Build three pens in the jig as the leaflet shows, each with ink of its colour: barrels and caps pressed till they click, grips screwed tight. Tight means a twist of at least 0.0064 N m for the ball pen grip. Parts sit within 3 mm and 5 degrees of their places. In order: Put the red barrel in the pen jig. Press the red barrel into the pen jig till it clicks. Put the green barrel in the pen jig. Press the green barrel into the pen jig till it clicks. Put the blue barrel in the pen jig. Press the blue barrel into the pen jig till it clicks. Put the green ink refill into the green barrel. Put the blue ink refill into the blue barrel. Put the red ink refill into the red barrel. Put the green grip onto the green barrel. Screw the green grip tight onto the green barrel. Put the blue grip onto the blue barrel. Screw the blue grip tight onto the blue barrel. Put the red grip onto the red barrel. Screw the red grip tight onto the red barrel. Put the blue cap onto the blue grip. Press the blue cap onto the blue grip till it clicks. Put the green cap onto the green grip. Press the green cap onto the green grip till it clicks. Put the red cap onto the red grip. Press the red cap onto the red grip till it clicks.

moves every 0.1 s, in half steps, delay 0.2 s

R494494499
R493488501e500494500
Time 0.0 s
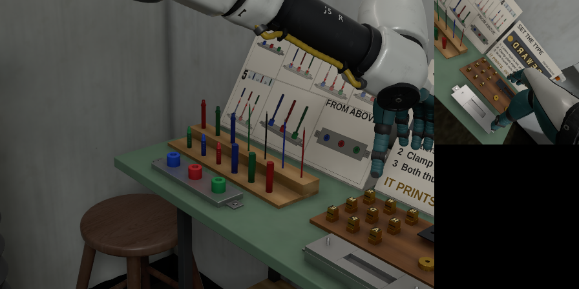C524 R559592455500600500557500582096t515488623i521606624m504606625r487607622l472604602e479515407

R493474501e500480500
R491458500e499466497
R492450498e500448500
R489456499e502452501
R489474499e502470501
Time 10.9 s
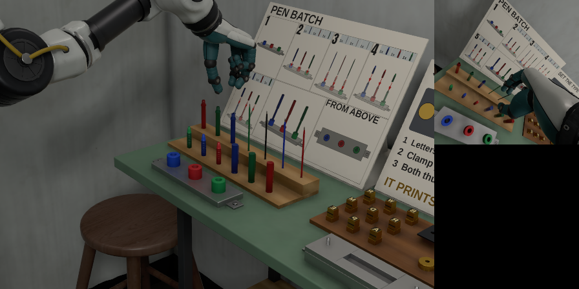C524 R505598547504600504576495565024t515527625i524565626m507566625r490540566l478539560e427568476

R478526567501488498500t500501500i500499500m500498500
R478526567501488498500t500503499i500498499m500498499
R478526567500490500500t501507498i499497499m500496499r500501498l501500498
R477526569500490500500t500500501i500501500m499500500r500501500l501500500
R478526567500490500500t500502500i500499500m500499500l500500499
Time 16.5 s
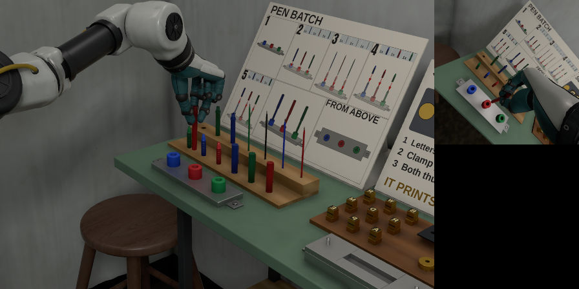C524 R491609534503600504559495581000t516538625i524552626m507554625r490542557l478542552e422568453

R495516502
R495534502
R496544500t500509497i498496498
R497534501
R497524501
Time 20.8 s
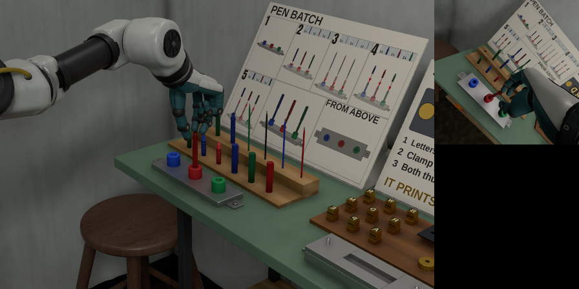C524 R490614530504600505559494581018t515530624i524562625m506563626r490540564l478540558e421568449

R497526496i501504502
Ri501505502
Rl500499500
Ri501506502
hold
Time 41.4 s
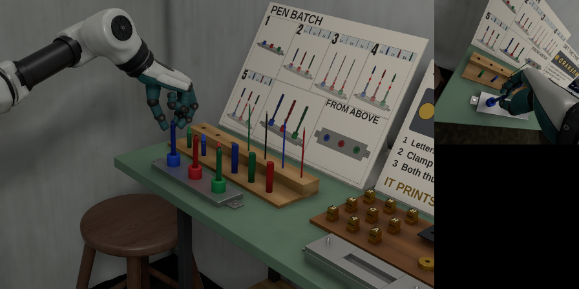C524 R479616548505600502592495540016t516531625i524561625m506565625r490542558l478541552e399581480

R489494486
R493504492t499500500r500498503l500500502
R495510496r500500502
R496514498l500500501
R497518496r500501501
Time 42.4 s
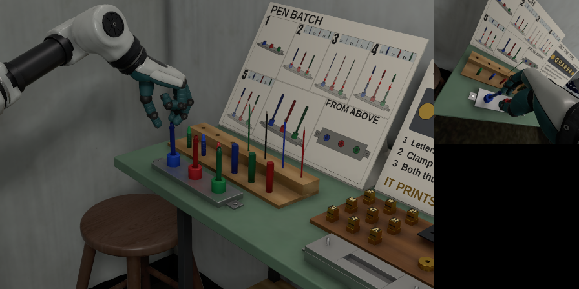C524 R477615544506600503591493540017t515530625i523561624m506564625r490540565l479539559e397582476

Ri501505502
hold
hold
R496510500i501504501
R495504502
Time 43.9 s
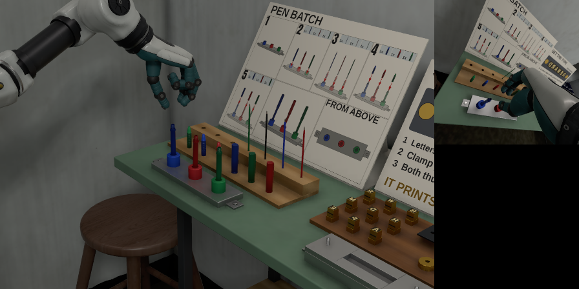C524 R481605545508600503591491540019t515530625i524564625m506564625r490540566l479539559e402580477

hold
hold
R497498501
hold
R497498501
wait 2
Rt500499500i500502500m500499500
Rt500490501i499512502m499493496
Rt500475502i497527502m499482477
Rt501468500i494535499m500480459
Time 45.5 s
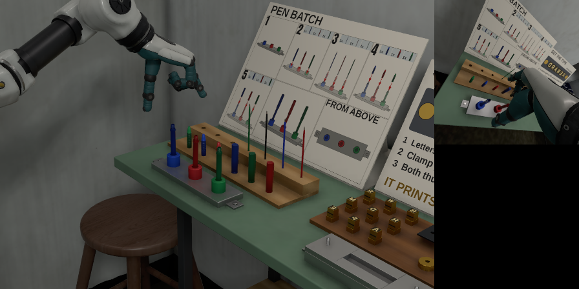C524 R481605545508600503591492540068t515491624i516604624m506543579r490540566l479539559e402580478

R500498500t500508501i500496501
R519498507t500517502i500489502
R544498514t500516501i500489501
R566498520t500513500i500487500
R577498520501502498500t500511500i500489500
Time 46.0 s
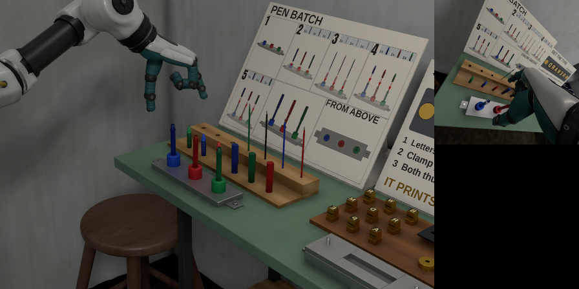C524 R484605546508600503591492540057t515499624i515598625m506544574r490540566l479539559e403580478

R578498521t500514500i500488500
R578498523t500514500i500487500
R576498522500502500500t500511500i500488500
R574496521t500509500i500488500
R570496520t500508500i500488500
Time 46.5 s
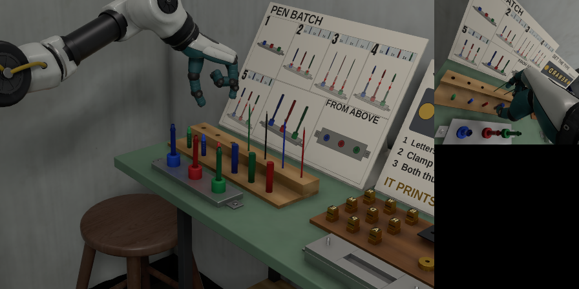C524 R503605551508600503592491539027t515519624i515579625m506544574r490540566l479539559e416574486

R560496517t500509500i500488500
R535498510t500502499i500497499
Rt501507498i501493498m500500498r500501498l500500499
R498496499t500499500i500499500m500500501r500501500l501500500
Rt500503500i500495500m500500499
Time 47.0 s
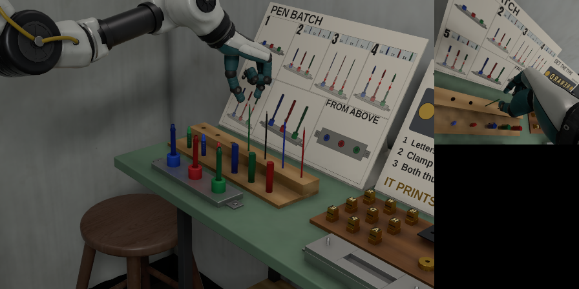C524 R517606555507600503592492538010t515529624i515564625m506544574r490540566l479539559e426565496

Rt501506499i501493499m500500497r500500498l500501498
Rt500502500i500499500m500500501r500500501l500500501
Rt500501500i500499500m500500501r500500501l500500501
Rt499497501i499503501
Rt500503499i500497499r500500499l500500499
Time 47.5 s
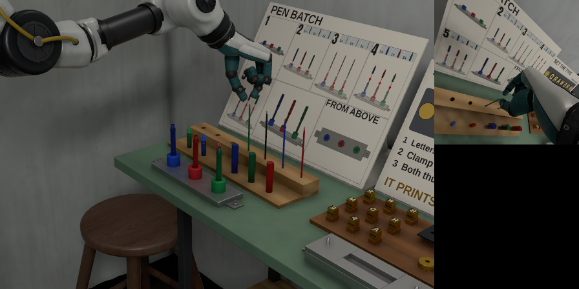C524 R517606555508600503592492538002t516534623i516559624m506543573r490541565l479539559e426565496

Rt500499501i500502501m500500501r500499500l500499500
Rl501500500
Rr500500501l500500501
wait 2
R497508496
R498520495
R498534495
R498536499
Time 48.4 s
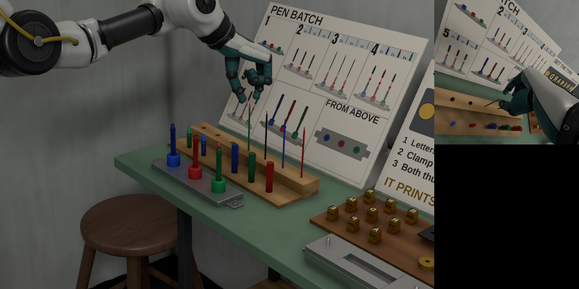C524 R517607554508600503592492538005t515532625i516561626m506544574r490540566l479539560e426565496

R497536501
R497530501
R498518499
hold
hold
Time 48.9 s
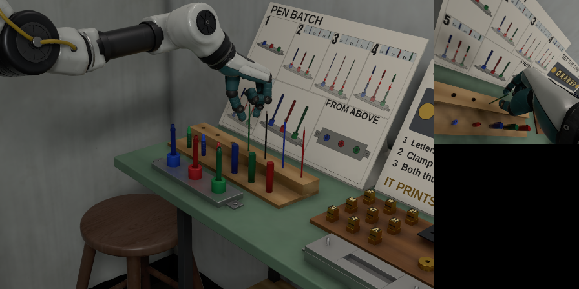C524 R517616554508600503592492538005t515532625i516561626m506544575r490540566l479539560e425565497

hold
R496496498
Rt500502500i501499500
Rt500505499i501498500
hold
Rt501505498i501498499
Rt501505498i501498499
Rt501505498i501498499
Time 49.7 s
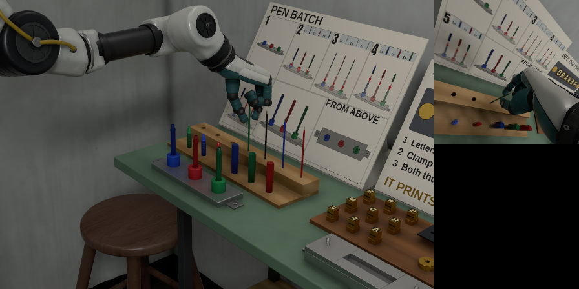C524 R517617554508600503592492538000t515536624i517559626m506544575r490540566l479539560e425565497

Rt501505498i501498499
Rt501505498i501498499
Rt500505498
Rt500505498i501498499
Rt500505498
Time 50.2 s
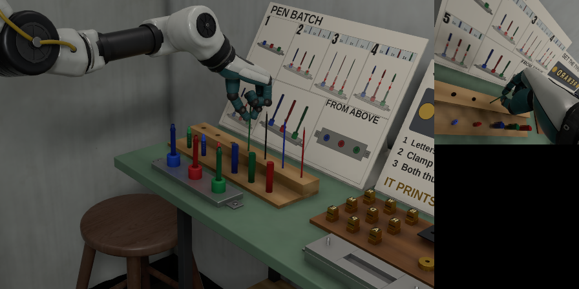C524 R517617554508600503592492538000t517542621i519558624m506544575r490540566l479539560e425565497

hold
hold
Rt500503499
hold
hold
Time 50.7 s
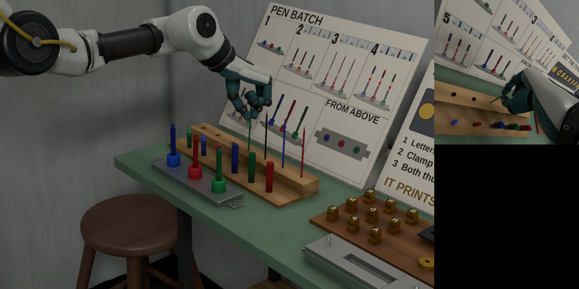C524 R517617554508600503592492538000t516544621i519559624m506544575r490540566l479539560e425565497

R496494498
hold
hold
hold
R497470501
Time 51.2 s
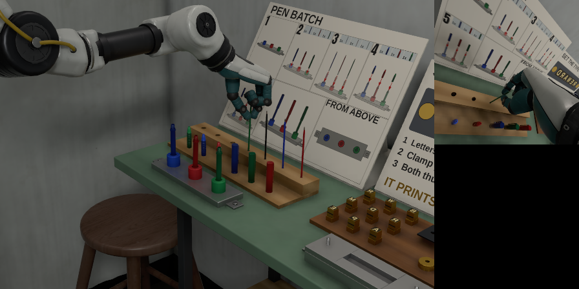C524 R517616554508600503592492538000t516543621i519559624m506544575r490540566l479539560e425566497

R497442501
R498414499
R496410489498500504500
R494418466495500511500
R491436439492500523500
R488460408486498535500
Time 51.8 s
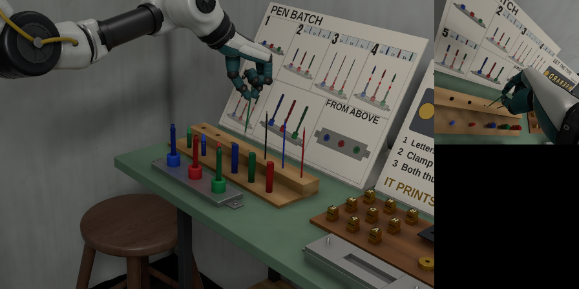C524 R517604554508600503592492538000t516544621i519559624m506544575r490540566l479539560e426565495

R486468388482498544500
R485476381480498548500
R484480391482498544500
R487494419487498533500
R491508449493498521500
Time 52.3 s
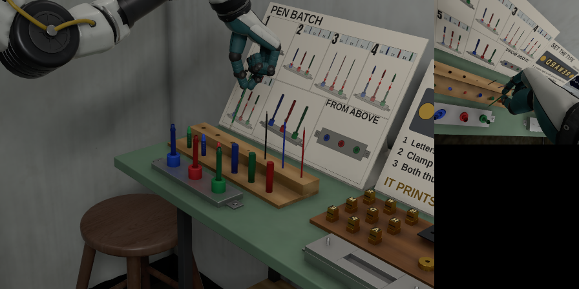C524 R514593532480598491590522538000t516544621i519559624m506544575r490540566l479539560e437559482

R494512475495500511500
hold
R496498498
hold
hold
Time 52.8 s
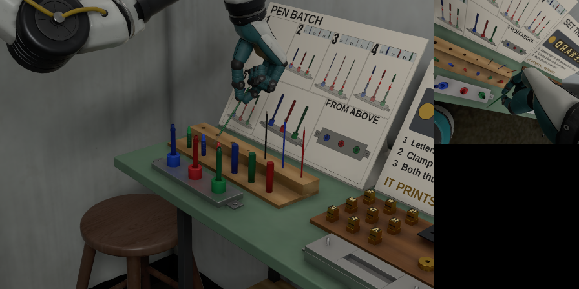C524 R512594520464592484584539536000t516544621i519559624m506544575r490540566l479539560e441555476

R501502512
R506508525
R511510534
R510510531
R506506520
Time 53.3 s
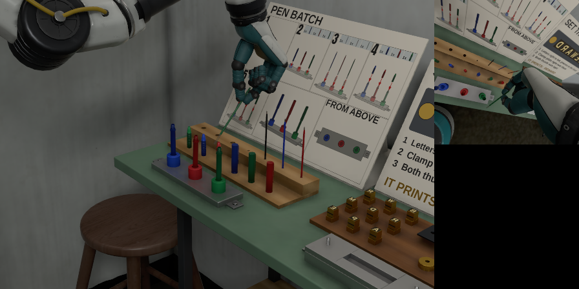C524 R512595522464592484584539536000t516544621i519559624m506544575r490540566l479539560e441555480

R501504507
R500502500
R499504497
R498504499
R499504502
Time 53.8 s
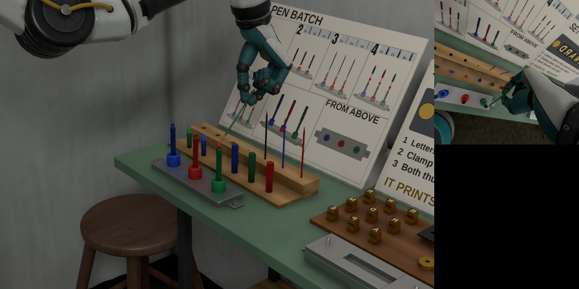C524 R514598526464592484584539536000t516544621i519559624m506544575r490540566l479539560e441553486

hold
hold
hold
R487490494505500489500
R476486491510500478500
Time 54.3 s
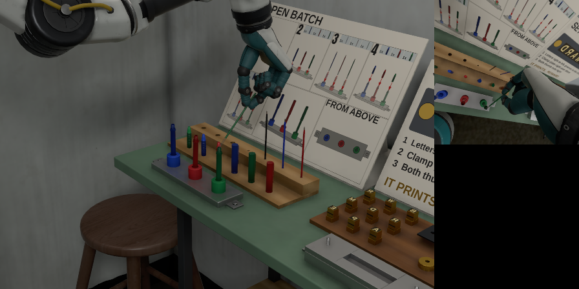C524 R515599526464592484584539536000t516544621i519559624m506544575r490540566l479539560e441553487

R463482485513500467500
R459480483515500463500
R456484482517500459500
R456490482518500462500
R458500485517498464500
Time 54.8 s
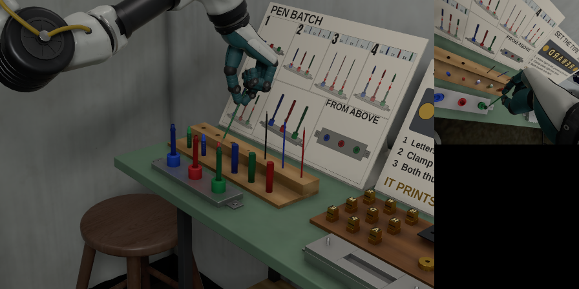C524 R510597524483598491590519539000t516544621i519559624m506544575r490540566l479539560e435561469

R464504488514498469500
R477506493509500480500
R490500498
hold
hold
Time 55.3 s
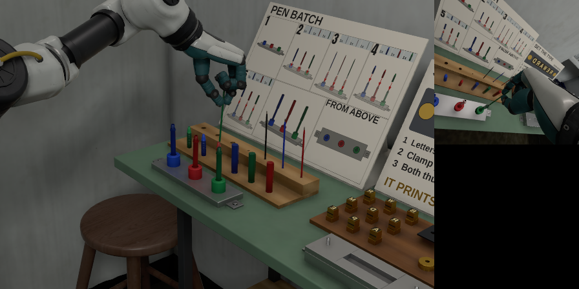C524 R502597521510599504591489540000t516544621i519559624m506544575r490540566l479539560e425564447

hold
hold
R491516496503500495500
R485536493504500491500
R485554493504500491500
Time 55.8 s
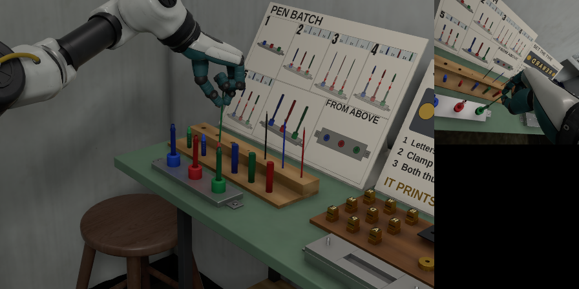C524 R502597521511599504591489539000t516544621i519559624m506544575r490540566l479539560e425564447

R492556498
R496556500
R497548501
R497534501
R497520501
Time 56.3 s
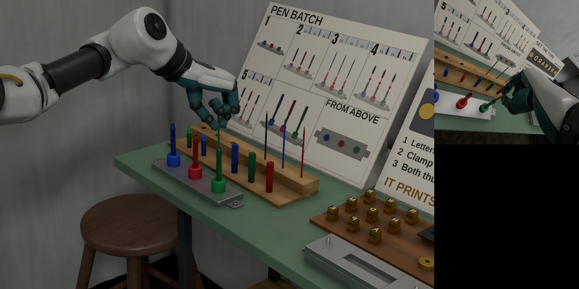C524 R501609520515599507591483539000t516544621i519559624m506544575r490540566l479539560e417569447

hold
hold
R499498502
hold
hold
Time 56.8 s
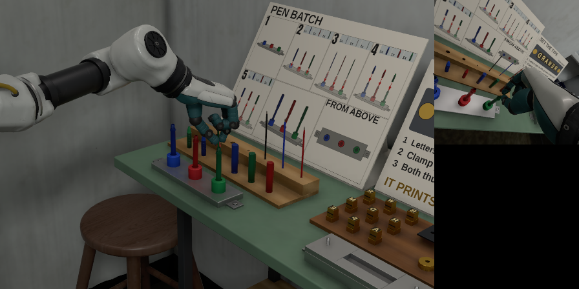C524 R501614520516599507591483539000t516544621i519559624m506544575r490540566l479539560e415571449

Rt500499500i499501500
Rt501499500
hold
Rt501499500i500501500
Rt500498500
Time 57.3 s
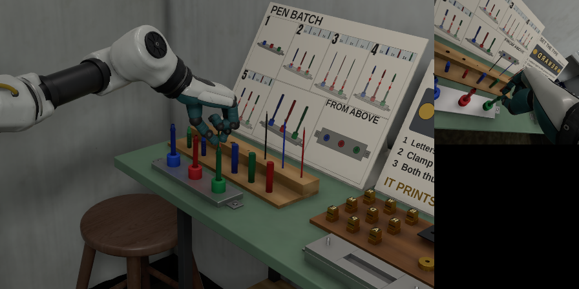C524 R501615520516599507591483539000t516543621i519560625m506544575r490540566l479539560e415571449

Rt499498500
Rt499496501i501501500
Rt499496501
Rt499496501
Rt499496501i500502500
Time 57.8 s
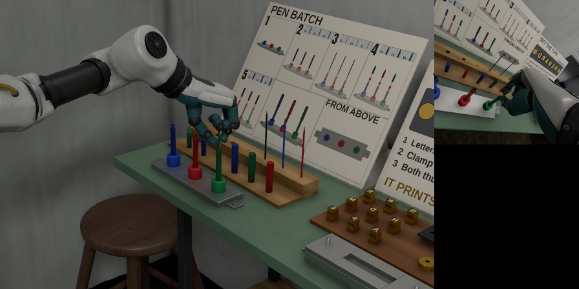C524 R501615520516599507591483539000t516540621i519561625m506544575r490540566l479539560e415571449

Rt499496501i500502500
Rt500496501
Rt500496501i501502501
Rt500496501i501502501
Rt499496501i501502501
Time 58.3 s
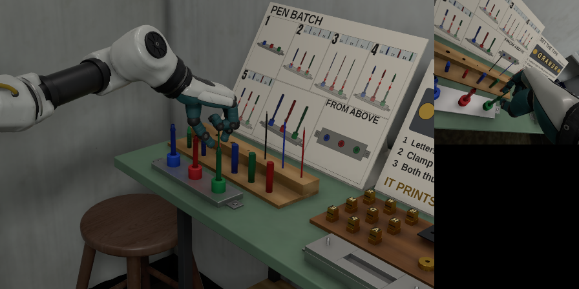C524 R501614520516599507591483539004t515534623i519563625m506544575r490540566l479539560e415571449

Rt499496500
R499498502t499496500
Ri500501500
Rt500499500
hold
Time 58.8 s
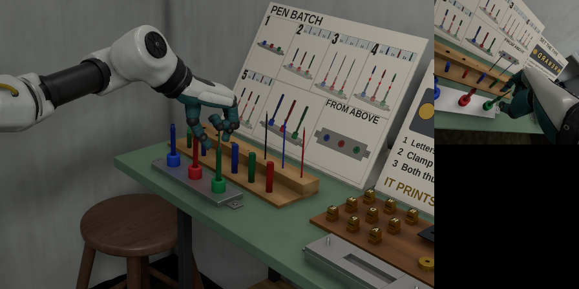C524 R501615520516599507591483539011t514528624i521565626m506544575r490540566l479539560e415571449

hold
R497472501t501503501i494498500
R501444503
R515416509499500502500t501504501i496497500
R535412519498500504500t501503499i500496499m500500499r500500499l500500499
R568440534497500505500t501504499i501495499m500500498r500500498l500500498
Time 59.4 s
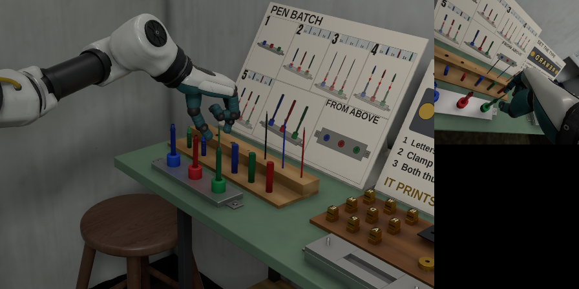C524 R501608520516599507590483539010t515529625i515565626m506544575r490540566l479539560e417570447

R595486547497502505500m500500499r500500499l500500499
R606518552497502507500t500503500m500500498r500500498l501500499
R602526552497502505500i500499500m500500498l501501498
R584524542497502505500i500499500m500500497r500500498
R563520531t499498501i499502501m500500502r500500502l500500502
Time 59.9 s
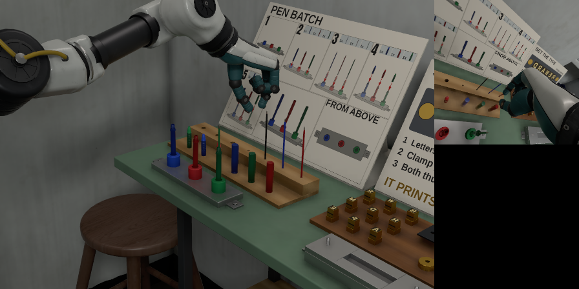C524 R521602529510599504592489539002t515534624i516559625m506544572r491540564l479539558e429566465

R537510520498502499500t500497501m500500502l500500502
hold
Rt500499500m500500501l500500501
Rm500500501
R496498498500500500500
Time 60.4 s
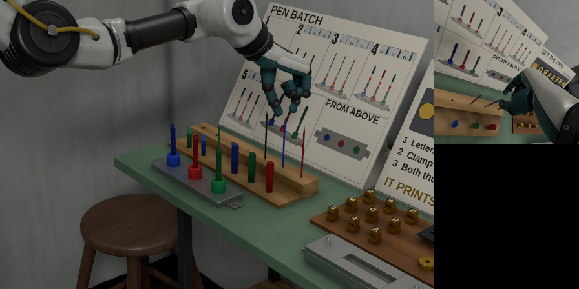C524 R532605535508600503592491537005t515532625i515561626m506544573r491540566l479540559e435560485

hold
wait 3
R496494498
hold
R496494498
hold
